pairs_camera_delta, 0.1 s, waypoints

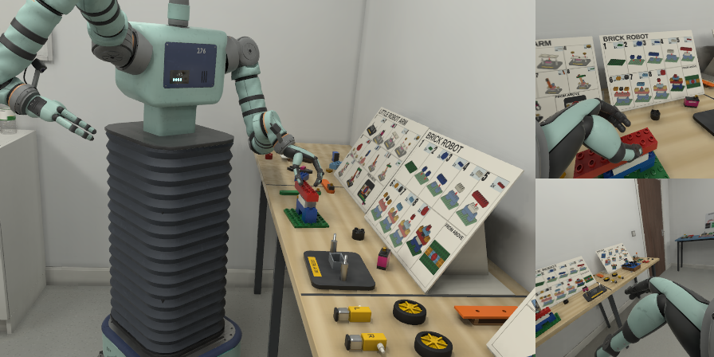R -384 -106 994, 69 44 58, 51 27 -81, 81, tips 13 -10 103, 18 89 104, 3 90 105. L 111 8 1274, 8 92 -39, -97 -1 -23, 31, tips 13 -17 105, 18 -61 105, 3 -61 105. Base. Camera 464, 7 -96 -28

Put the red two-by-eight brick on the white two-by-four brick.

R: position x=+0 y=+0 z=+0 rotation rx=-0.2 ry=+0.0 rz=+0.1 thumb thumb_x=+0 thumb_y=+0 thumb_z=+0 | L: position x=+0 y=+1 z=-2 rotation rx=+0.0 ry=+0.0 rz=+0.0 grip=-10 thumb thumb_x=+0 thumb_y=-5 thumb_z=+0 index index_x=+0 index_y=+6 index_z=+0 middle middle_x=+0 middle_y=+6 middle_z=+0 | base forward=+0 left=+1 turn_left=-0.1
